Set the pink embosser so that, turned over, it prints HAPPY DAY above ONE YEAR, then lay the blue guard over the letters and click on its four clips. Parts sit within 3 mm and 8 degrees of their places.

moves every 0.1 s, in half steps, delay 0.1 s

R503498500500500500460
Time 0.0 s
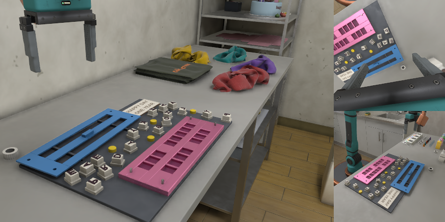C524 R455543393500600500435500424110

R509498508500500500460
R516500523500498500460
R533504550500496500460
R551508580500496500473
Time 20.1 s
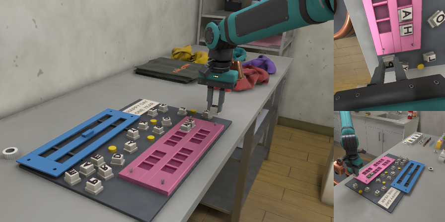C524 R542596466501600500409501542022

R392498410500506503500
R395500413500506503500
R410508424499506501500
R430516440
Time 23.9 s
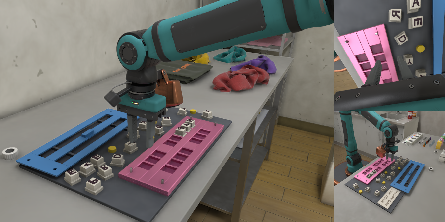C524 R489596410501600500412500548039

R408502379
R410508383499502501500
R423514398
R439522421499502501500
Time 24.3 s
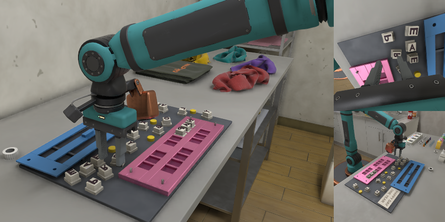C524 R474597391501600501413500549039

R461522448
R479516472
hold
hold
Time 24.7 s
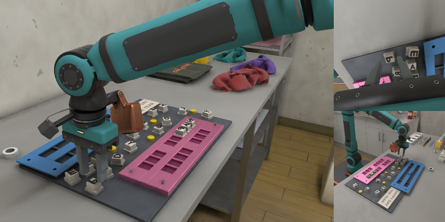C524 R467601382500600500413500550039

R501498499
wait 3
R504498501
hold
hold
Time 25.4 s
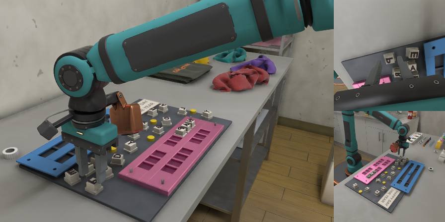C524 R467601382500600500413500550039

hold
hold
R503514503
R502528504
R502536504
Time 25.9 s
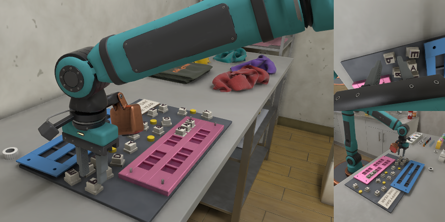C524 R468602382500600500413500550039

R501530501
R503518500
hold
hold
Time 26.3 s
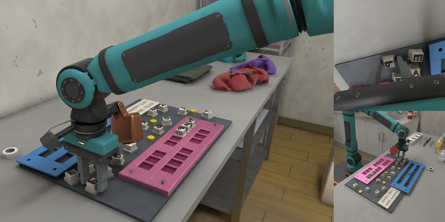C524 R468607383500600500413500550039

hold
R503498500500498500461
hold
hold
hold
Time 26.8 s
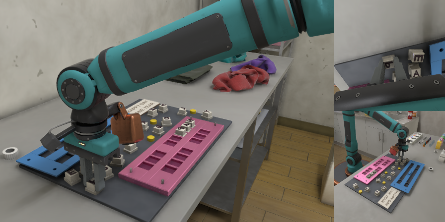C524 R468607383500600500413500549023

R501494501
R501476501
R501454501
R507440507500488500500
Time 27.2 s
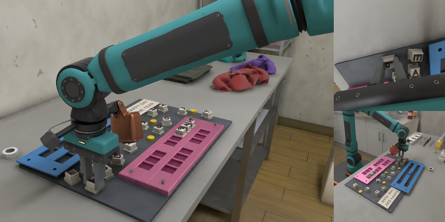C524 R468606383500600500413500549022

R518436516500472500500
R529450533500446500500
R541468550500422500500
R553484560500400500500
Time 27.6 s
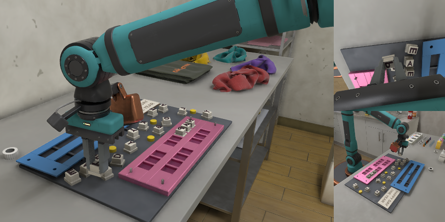C524 R470597386500600500405500532022

R558492567500390500500
R560496570501384501500
R561498573501382501500
R563498573501380501500
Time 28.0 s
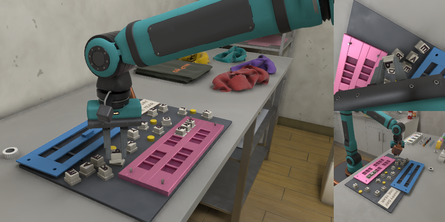C524 R479596397500600499404500472022

R563498573500380500500
R562498571500380500500
R561498573501380499500
R561498573503380500500
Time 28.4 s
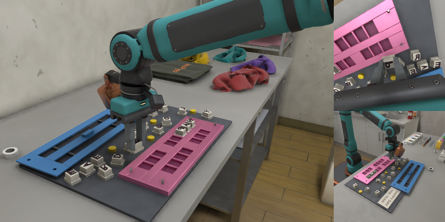C524 R489596409500600499443499418022

R562498571501380501500
R562498571500382500500
R562498571500382500500
R559498572501380499500
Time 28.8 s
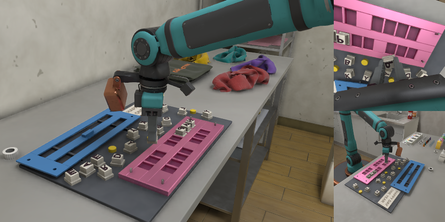C524 R499596421500600500506500400022

R559498572501380499500
R559498569501384499500
R555502565500392500500
R546510551500414500500
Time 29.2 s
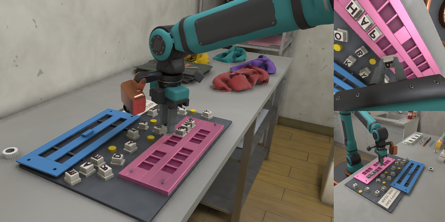C524 R508596432500600500566500425022

R534518537501436499500
R519518521501462499500
R510510510
hold
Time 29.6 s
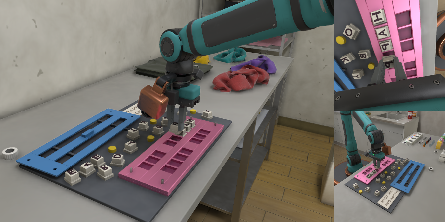C524 R513598438500600500588500452022

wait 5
R500498497
hold
hold
hold
R500514497
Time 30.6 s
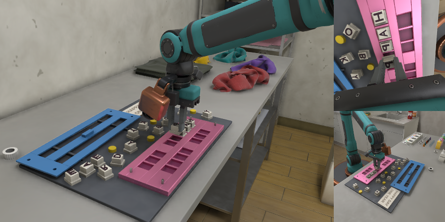C524 R513599439500600500589500454022

R500528497
R501534499
R501530499
R501520499
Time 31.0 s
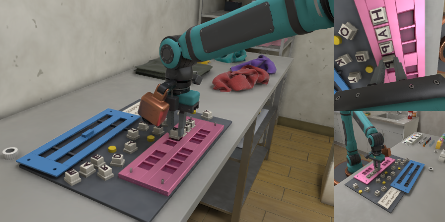C524 R513603438500600500589500454022

R500512500
R501506499
R501502499
hold
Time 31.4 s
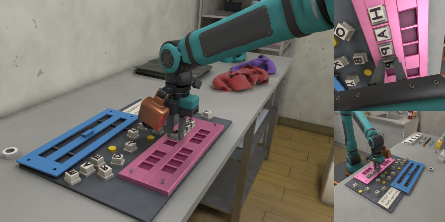C524 R513605439500600500589500454022

hold
R501498499500500500517
hold
hold
hold
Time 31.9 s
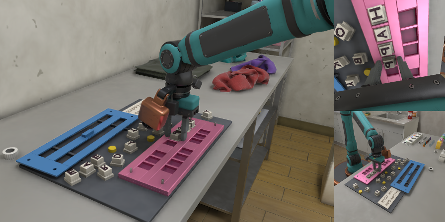C524 R513606438500600500589500454039

R501494499
R501476499
R499456499
R485446502500502500500
R462450506500506500500
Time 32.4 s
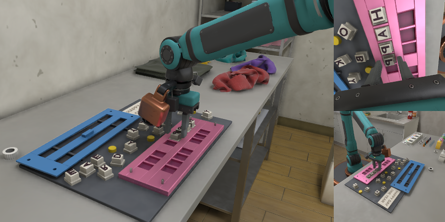C524 R513602438500600500589500454039

R427468511500512500500
R396482518500516500500
R375498520500520500500
R371510521500520500500
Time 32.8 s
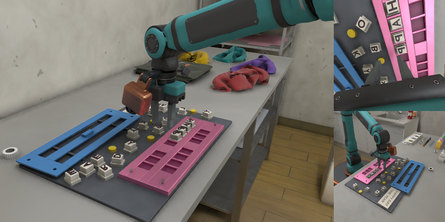C524 R501597441501600500585499448039

R390520515501516501500
R420524513501512501500
R454518506
hold
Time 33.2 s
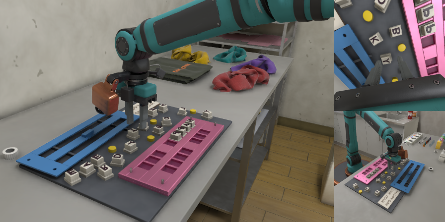C524 R484600443501600500580499440039

hold
hold
hold
R500516500
R500530500
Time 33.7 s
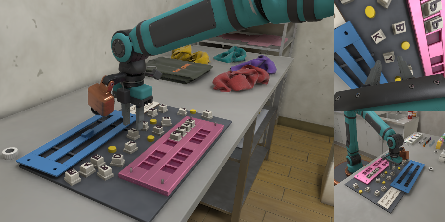C524 R482601444500600500580500440039

R500536500
R501530499
R501518499
hold
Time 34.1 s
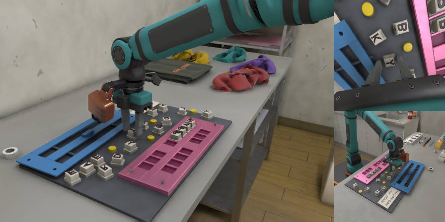C524 R482606444500600500580500440039

hold
hold
hold
R501498499499500501461
hold
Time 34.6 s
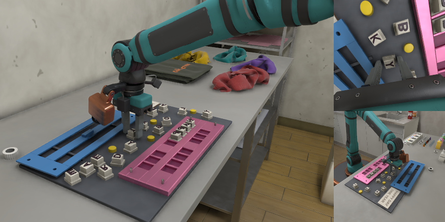C524 R482607444500600500580500440039

hold
hold
R501486499
R501466499
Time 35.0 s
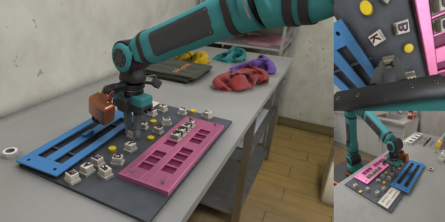C524 R482607444500600500580500440022

R504446498500506500500
R508436497500516500500
R514442494500538500500
R521458489500562500500
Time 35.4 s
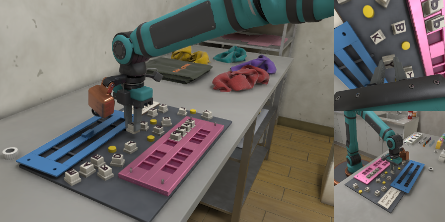C524 R482601444500600500578500438022

R529476486500584500500
R533488485500598500500
R536496485500606500500
R538496483501610499500
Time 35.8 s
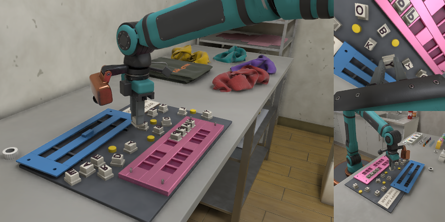C524 R486596442500600500547500412022

R538498483501612499500
R536498482500612500500
R536498482500612500500
R536496482500610500500
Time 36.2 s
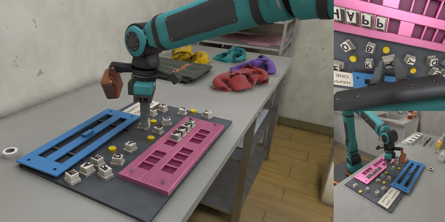C524 R492596439500600500486500401022

R536498482500610500500
R538498483500610500500
R538496483501612499500
R538498483501612499500
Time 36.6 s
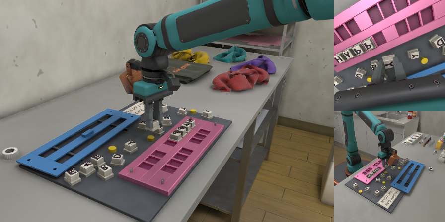C524 R498596437500600499431500428022

R536498482501612499500
R536498482500612500500
R536500482500610500500
R535500483500606500500
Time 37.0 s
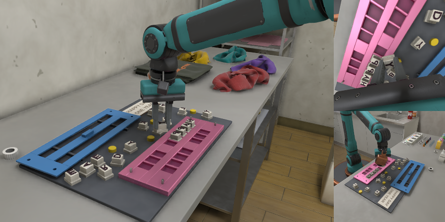C524 R503596434500600500401500483022

R529506486500592500500
R524516489500570500500
R515518492500546500500
R510512495
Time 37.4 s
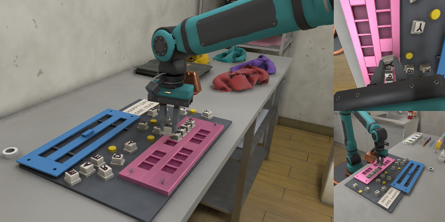C524 R508597432500600500407500536022

hold
R501500499500504500500
R501498499
hold
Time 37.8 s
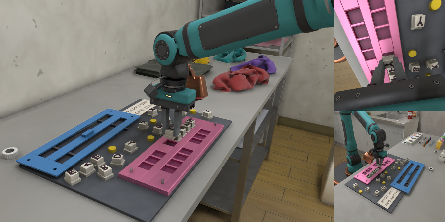C524 R509599431500600500411500546022

R501500499
R501514499
R500528500500502500500
R500534500
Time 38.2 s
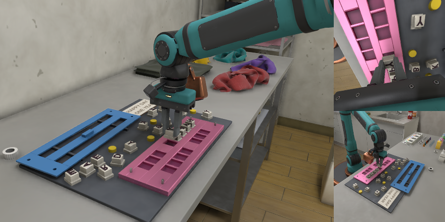C524 R509599431500600500411500546022

R500530500
R501520499
R501514499
hold
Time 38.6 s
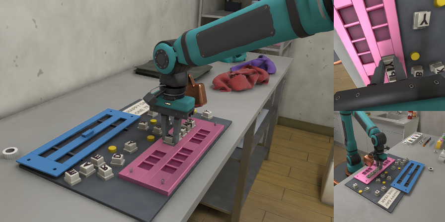C524 R509604432500600500412500547022

hold
hold
R501498499500500500514
hold
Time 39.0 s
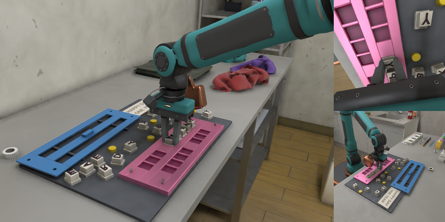C524 R509606432500600500412500547022

hold
hold
R501494499
R501476499
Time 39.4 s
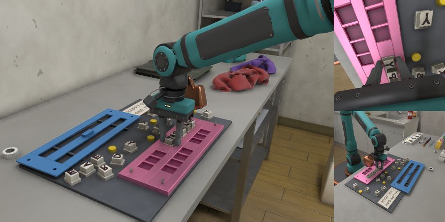C524 R509606432500600500412500547036

R500456497
R490446490501496501500
R472450480500492500500
R446466461500482500500
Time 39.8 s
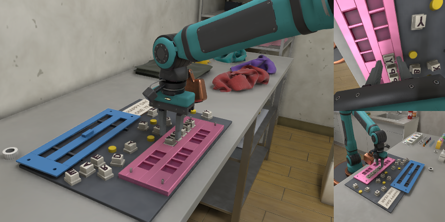C524 R509600431500600500411500546036

R420482445500476500500
R401492430500470500500
R390496422500466500500
R388504420499466501500
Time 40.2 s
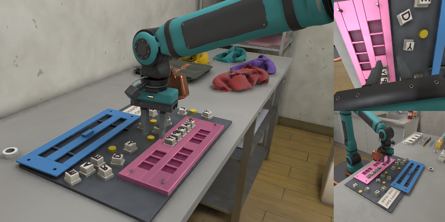C524 R496596422500600500406500534036

R394510423499466501500
R416520438499474501500
R439524454499480501500
R465520473
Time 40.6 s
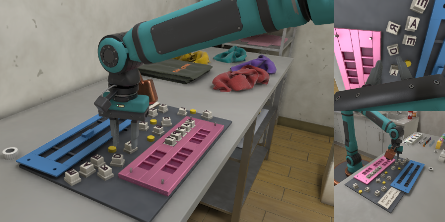C524 R480599411501600500401501517036

hold
hold
hold
hold
R501514499
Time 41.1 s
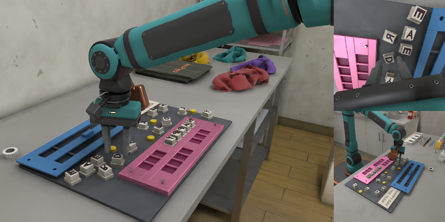C524 R476601408500600500401500513036

R501528499
R501536499
R503530500
R503518500
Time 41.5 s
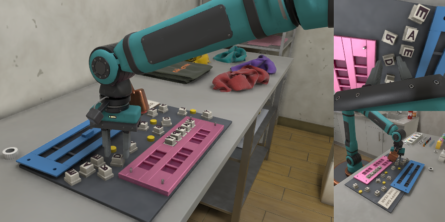C524 R476604408500600499401500513036

hold
hold
hold
R500498500
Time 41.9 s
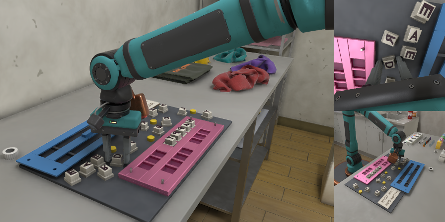C524 R476607408500600500401500513036

hold
R500498500500498500464
hold
hold
hold
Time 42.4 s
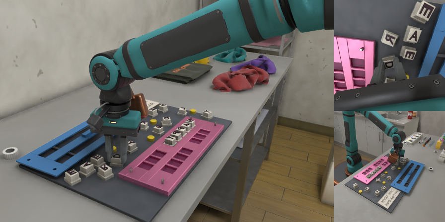C524 R476607408500600499401500513022

R503486500
R503466500
R506446500500494500500
R507436501500482500500
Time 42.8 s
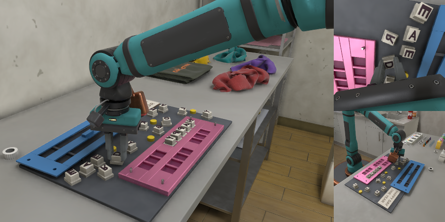C524 R476604408500600499401500512022

R514442502500460500500
R521460506500434500500
R530476509500412500500
R536488511500398500500
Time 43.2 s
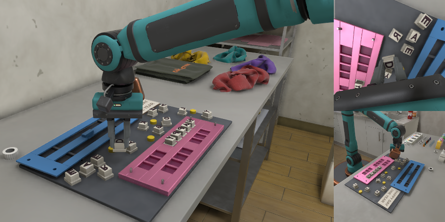C524 R478596409500600499401500488022

R539494511501390501500
R539496511501386501500
R539498511501384501500
R539498511500384500500
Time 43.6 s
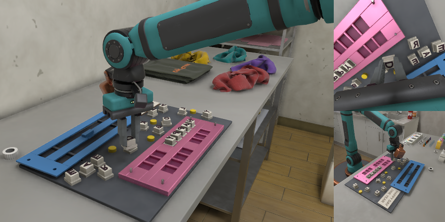C524 R484595411500600500426500433022

R539498511500384500500
R539498511500384500500
R539498511500384500500
R539498511500382500500
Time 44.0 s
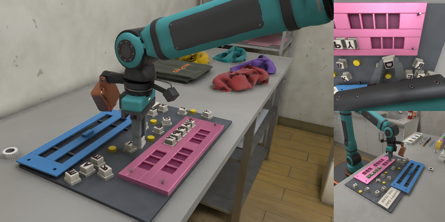C524 R490595413500600500483500402022

R539498511500382500500
R539498511500384500500
R537498513500386500500
R536500511501390499500
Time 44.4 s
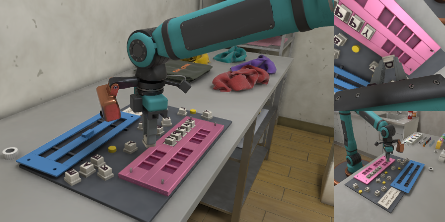C524 R496596415500600500547500412022

R531506510501404499500
R526516508500426497500
R517518505499450499500
R510514501
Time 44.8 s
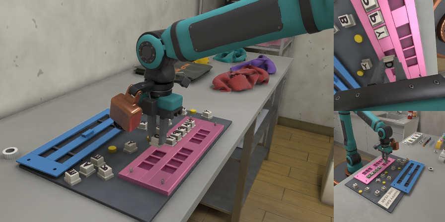C524 R501597417500600500584500446022

R506506500500488500500
hold
hold
hold
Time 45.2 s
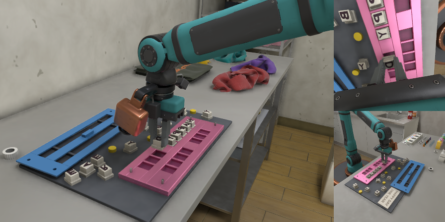C524 R502599417500600500588500453022

R501514499
R501528499500498500500
R503534500
R503530500
R503520500
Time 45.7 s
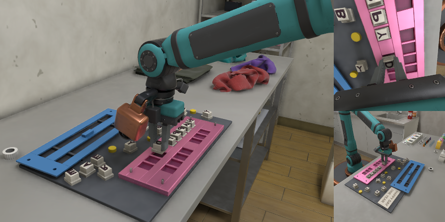C524 R502602417501600500589499454022

R501514499
hold
hold
hold
